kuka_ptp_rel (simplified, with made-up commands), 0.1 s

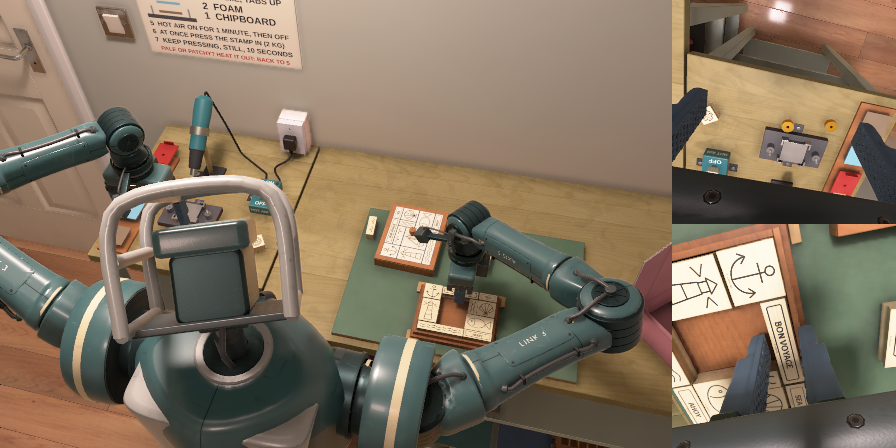R joints 97 55 -110 108 -91 75 -38, 436 -253 47, 0 0 -100, 100 2 0, 23. L joints -14 120 27 122 120 -84 41, 343 309 238, 0 0 -100, 0 100 0, 110. Torso joints 241. Base. Camera -354 -290 1183, 61 22 -77, 27 -96 -6

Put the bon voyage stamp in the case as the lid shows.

R: GRIP(30.7)
